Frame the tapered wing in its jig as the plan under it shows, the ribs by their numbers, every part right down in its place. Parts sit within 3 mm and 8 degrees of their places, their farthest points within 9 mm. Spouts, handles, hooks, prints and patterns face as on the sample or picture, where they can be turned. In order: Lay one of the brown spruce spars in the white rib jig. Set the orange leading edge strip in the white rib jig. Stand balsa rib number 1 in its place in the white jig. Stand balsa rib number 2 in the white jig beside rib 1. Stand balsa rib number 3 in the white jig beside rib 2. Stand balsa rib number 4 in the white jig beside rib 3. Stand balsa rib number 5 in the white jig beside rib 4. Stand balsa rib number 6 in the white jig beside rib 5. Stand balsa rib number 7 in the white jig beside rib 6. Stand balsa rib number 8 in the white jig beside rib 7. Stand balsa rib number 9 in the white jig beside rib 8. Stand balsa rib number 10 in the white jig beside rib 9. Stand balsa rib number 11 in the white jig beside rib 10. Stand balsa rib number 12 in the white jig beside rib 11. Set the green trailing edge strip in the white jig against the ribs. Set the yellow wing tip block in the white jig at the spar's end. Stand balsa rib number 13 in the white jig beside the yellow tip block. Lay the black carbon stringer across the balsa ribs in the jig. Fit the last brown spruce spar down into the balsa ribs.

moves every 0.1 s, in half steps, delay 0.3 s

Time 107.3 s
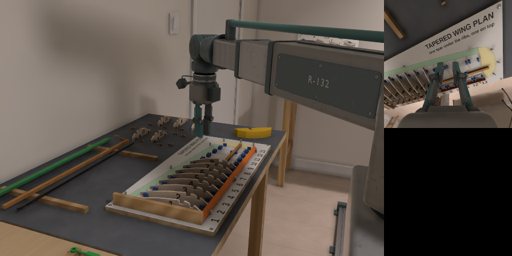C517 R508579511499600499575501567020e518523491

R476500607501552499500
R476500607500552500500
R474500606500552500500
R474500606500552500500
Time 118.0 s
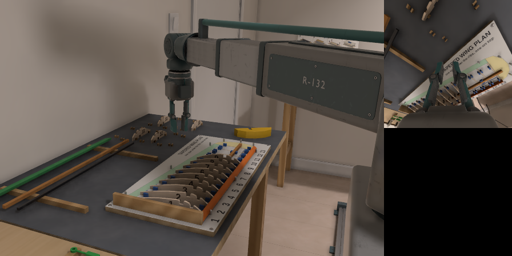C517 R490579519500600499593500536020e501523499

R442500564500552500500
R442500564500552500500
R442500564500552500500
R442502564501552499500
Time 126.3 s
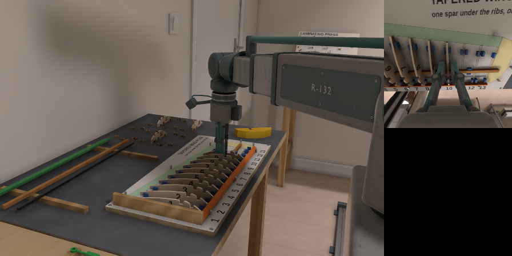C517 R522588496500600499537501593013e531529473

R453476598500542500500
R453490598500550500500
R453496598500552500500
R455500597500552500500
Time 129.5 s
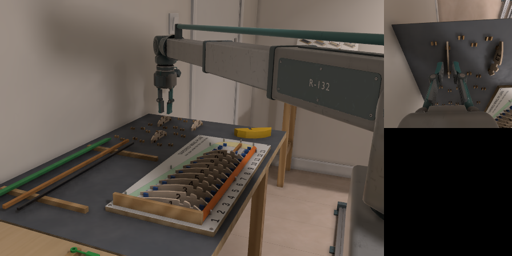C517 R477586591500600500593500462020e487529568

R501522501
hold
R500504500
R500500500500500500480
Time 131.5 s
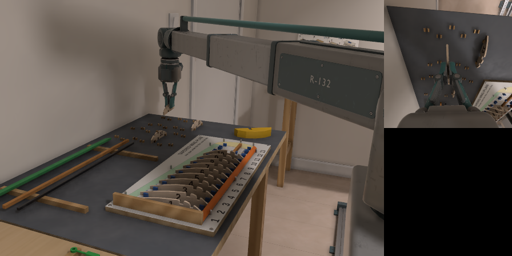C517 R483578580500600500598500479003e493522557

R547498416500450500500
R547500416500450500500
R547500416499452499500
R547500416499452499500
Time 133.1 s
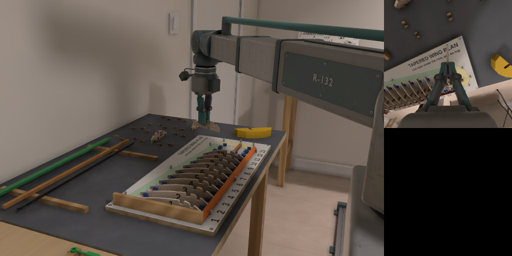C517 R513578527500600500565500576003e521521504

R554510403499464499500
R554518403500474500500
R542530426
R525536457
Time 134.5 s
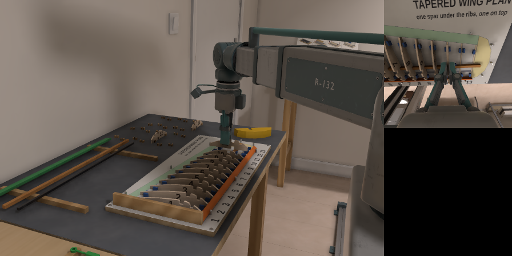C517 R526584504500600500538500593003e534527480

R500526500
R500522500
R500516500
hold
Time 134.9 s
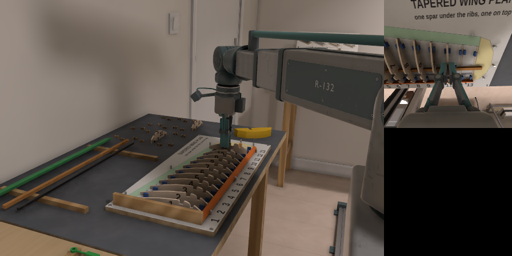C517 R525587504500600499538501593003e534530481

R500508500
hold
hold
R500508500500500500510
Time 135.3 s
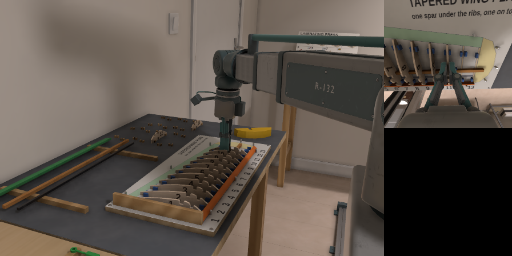C517 R525589504500600499538501593003e534531481

R500508500500500500507
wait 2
R500486500
R500466500
R491450508500506500507
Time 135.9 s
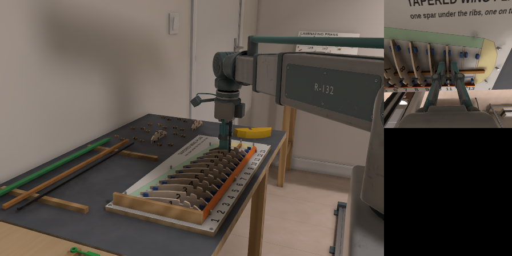C517 R525590504500600499538501593013e534531481

R474444522500516500500
R458454535500528500500
R451470542500540500500
R450482543500546500500
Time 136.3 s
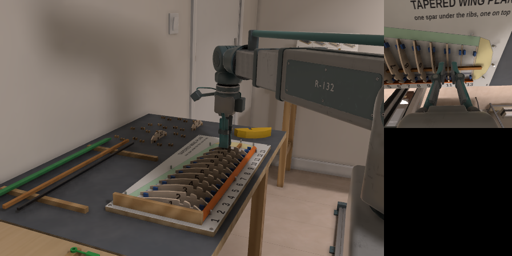C517 R524584505500600499540501592017e533526482

R451492542500550500500
R451496542500550500500
R451498542500552500500
R453498543500552500500
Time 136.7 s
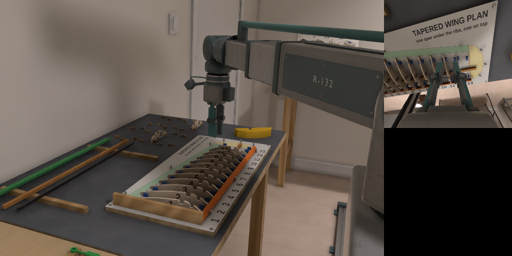C517 R517580511500600499560501580020e526523489

R453500543500552500500
R451500542500550500500
R451500542500550500500
R453500540500550500500
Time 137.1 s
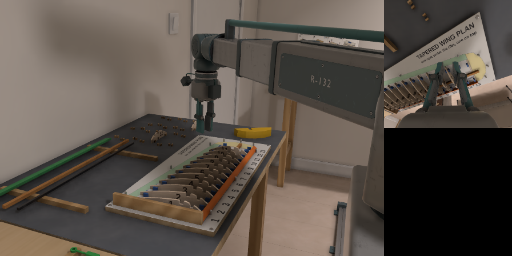C517 R509579518500600499580500560020e519523496

R453500540501552501500
R453500540501552501500
R451500542500552500500
R451500542500552500500
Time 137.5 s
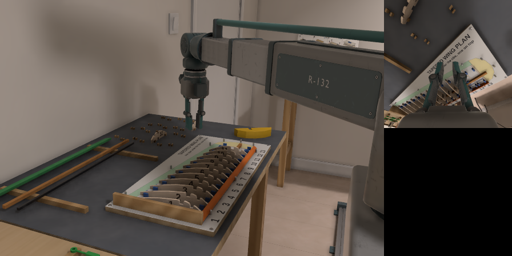C517 R501579525500600499593500536020e512523502

R451500542500552500500
R451500542500550500500
R453500543500550500500
R453502543500550500500
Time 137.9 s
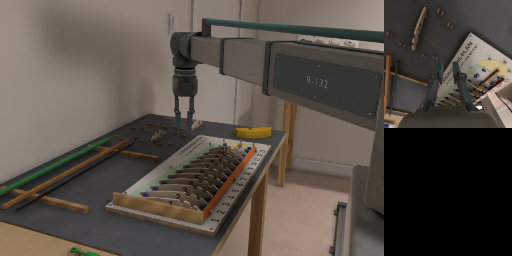C517 R494579531500600500600500508020e505523509

R451502542500552500500
R444506546500548500500
R434514555500538500500
R438526554501526499500
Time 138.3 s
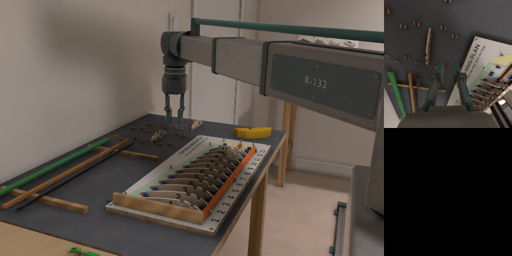C517 R486579538500600499598500481020e498523516

R457538539
R478536518
R493524504501502501500
hold
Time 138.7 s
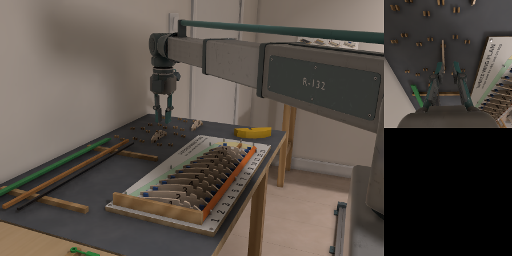C517 R477583546500600500593500464020e488526524

R500504500
hold
hold
hold
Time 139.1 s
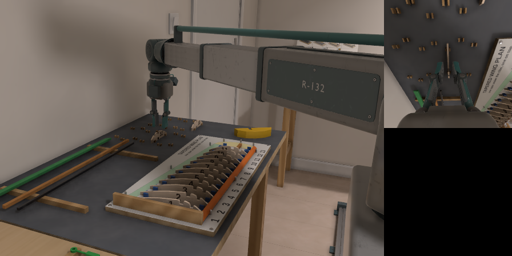C517 R476586546500600500593500463020e488528524

R500514500
R500528500
R501536501
R501534501
hold
R500510500
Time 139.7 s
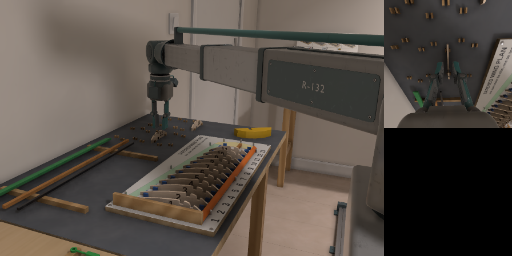C517 R476588546500600500593500463020e488531524

hold
R500502500500500500480
hold
hold
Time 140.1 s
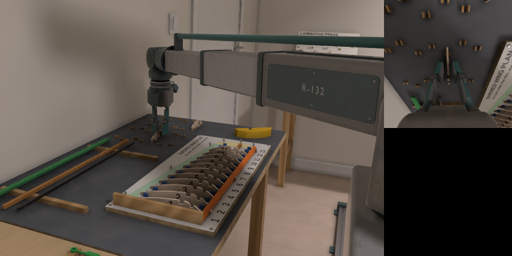C517 R476592547500600500593500463020e488533524

hold
hold
hold
R500496500
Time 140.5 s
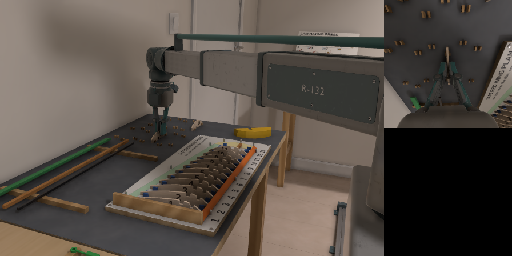C517 R476592547500600500593500463003e488534524

R500476500
R501454499
R513434490500492500500
R526428481500482500500
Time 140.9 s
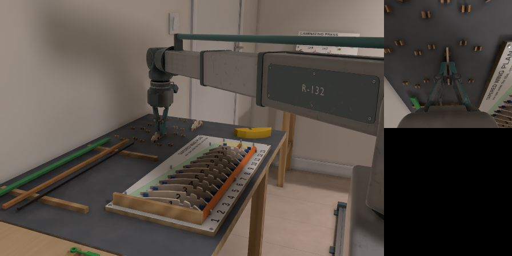C517 R476592547500600500593500463003e488533524

R539440474500468500500
R546458470500458500500
R551478467499452499500
R551488467499450499500
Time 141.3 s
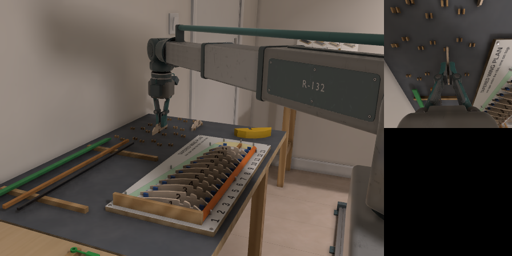C517 R478582545500600500595500468003e491524522

R553494466499448499500
R553496466500448500500
R553500466500448500500
R553500466500448500500
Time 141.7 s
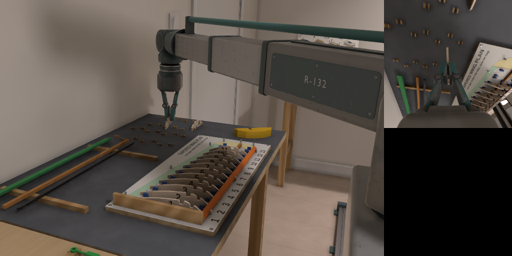C517 R486578540500600500600500493003e498521517

R553500466500448500500
R553500466499448499500
R552500464499448499500
R552500464499448499500
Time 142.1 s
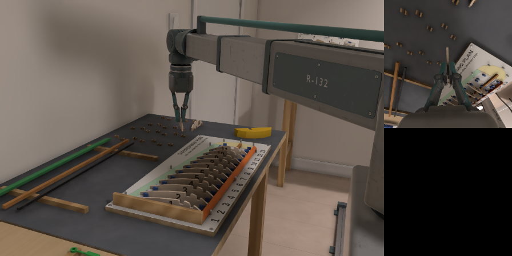C517 R495578534500600500598500521003e506521511

R553500466500448500500
R553500466500450500500
R553500466500450500500
R552500464500448500500
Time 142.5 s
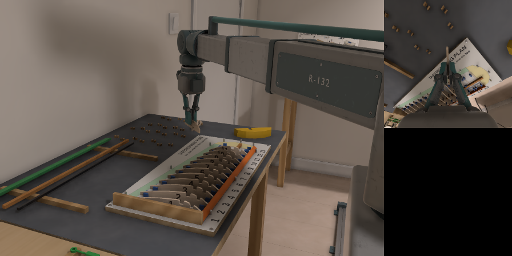C517 R503578529500600500588500548003e514521505

R553500466500448500500
R553500466500448500500
R553500466500448500500
R556502463500450500500
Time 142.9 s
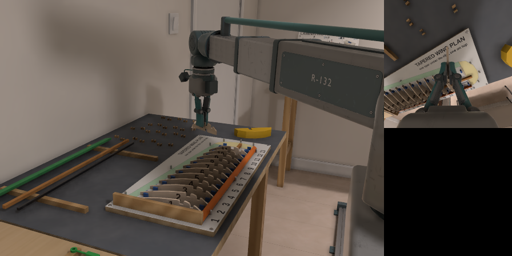C517 R511578523500600500571500570003e521521499

R566508456499456499500
R574516450499466499500
R560530461500478500500
R536538477
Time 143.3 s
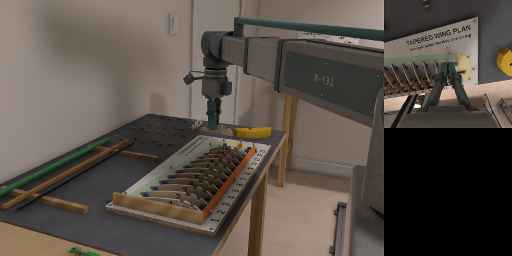C517 R520578518500600500549500587003e529521493

R514532492
hold
hold
hold
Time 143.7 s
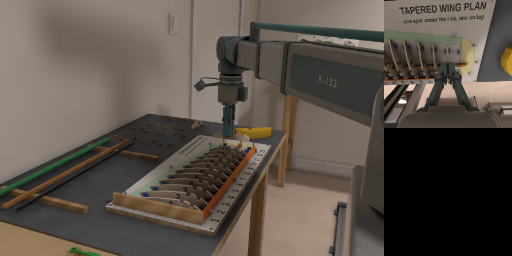C517 R529582512500600500538500593003e536526488

hold
R500510500
R500518500
R500526500
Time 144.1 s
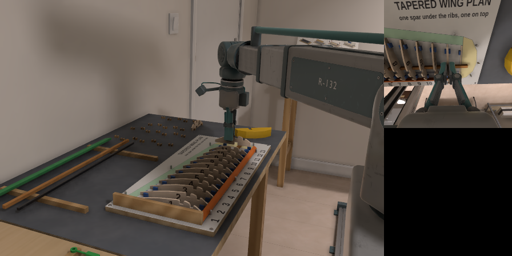C517 R529584512500600500537500593003e536526488

R500526500
R500526500
R500522500
hold
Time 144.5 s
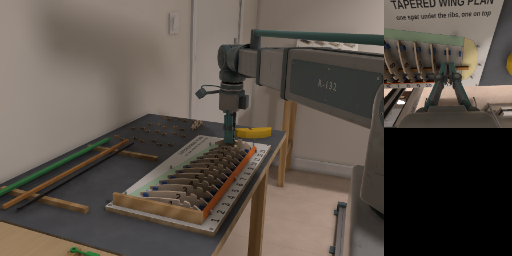C517 R529587512500600500537500593003e536529488

R500510500
hold
hold
R500508500500500500510
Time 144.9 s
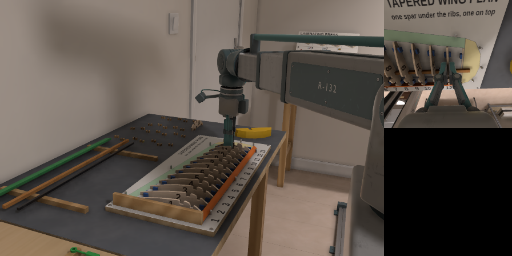C517 R529589512500600500537500593003e536531488

R500508500500500500507
hold
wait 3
R500488500
R500466500
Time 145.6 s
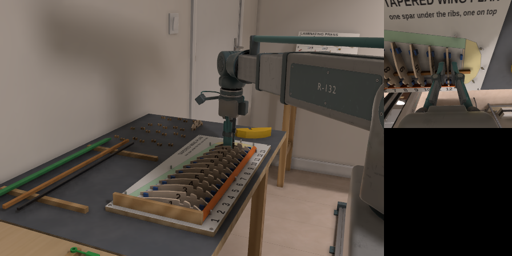C517 R529590512500600500537500593013e536532488

R485448495497504500521
R454442489494512497500
R425452483490522496500
R410468479486532494500
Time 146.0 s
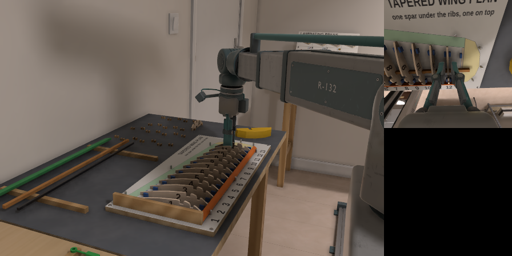C517 R528586512500600500538500593013e536528488

R406482477483540494500
R408492477482544493500
R408498477482546493500
R408500477482548493500
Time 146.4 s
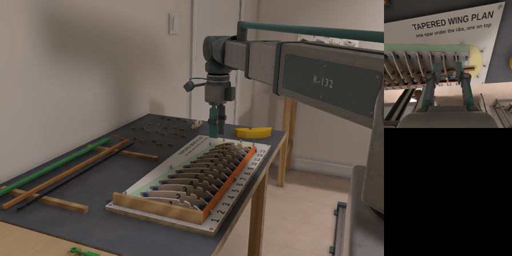C517 R516580509502600493551505586034e524523490

R408500477482548493500
R408500477482548493500
R408500477480546491500
R408500477480546491500
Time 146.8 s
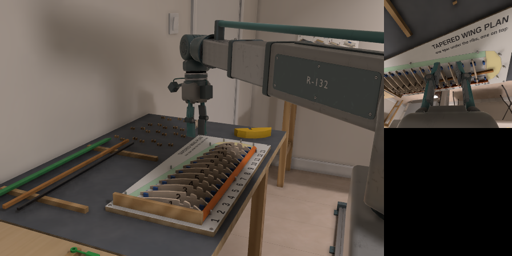C517 R502579505503598483571510569034e511523493

R408500480479546493500
R407500479480546494500
R408500480482548493500
R408498477482548493500
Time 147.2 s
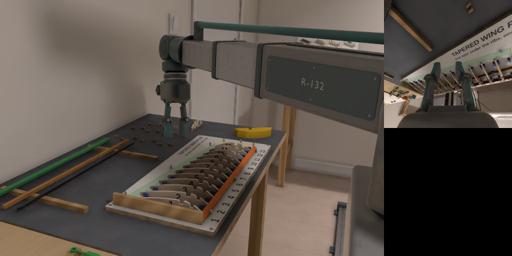C517 R487579502502596472587512548034e498525496

R408498477482548493500
R408498477482546493500
R407500479482546493500
R408500480482546493500
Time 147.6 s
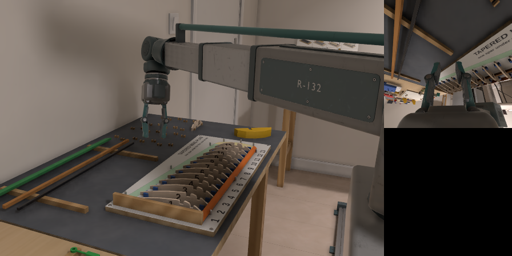C517 R473579498498593462597512523034e487526499

R407500479482546493500
R407498479480548494500
R407498479480548494500
R403498477482548493500
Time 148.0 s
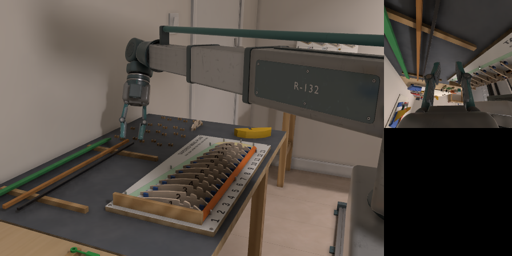C517 R458579495491589455600508497034e477528500

R394500477483542494500
R380502474487532496500
R372510471492520497500
R372522471
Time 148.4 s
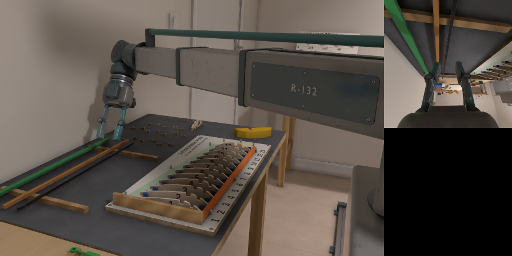C517 R443579492482585450596503471034e468530500

R396534476
R435544485
R469540494499502501500
hold
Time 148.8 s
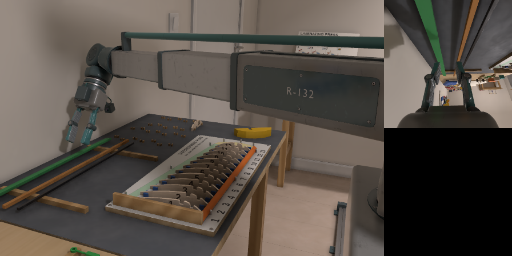C517 R423582487480583448593500463034e452533498

hold
hold
hold
hold
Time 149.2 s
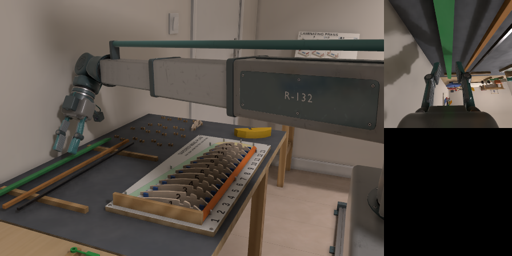C517 R419587486479583448593500462034e448538498

R500510500
R499520499
R499524499
R499522499
R500514500
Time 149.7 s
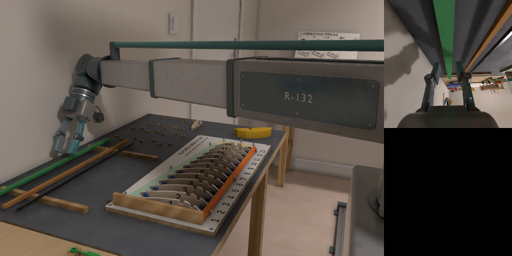C517 R419588486479583448593500462034e448539498

hold
hold
R500502500501500499466
hold
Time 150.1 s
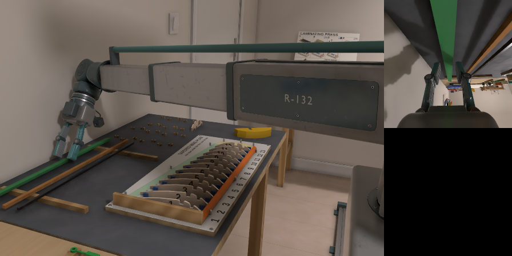C517 R419591486479583448593500462034e448541498

hold
hold
hold
hold
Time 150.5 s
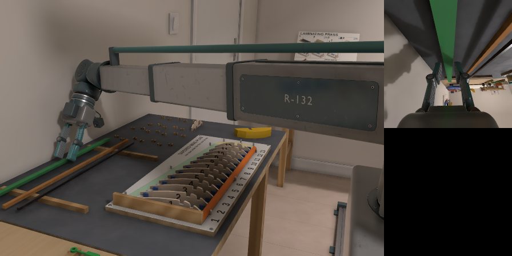C517 R419591486479583448593500462019e448541497

R500496500
R501478499
R506454500
R531430498
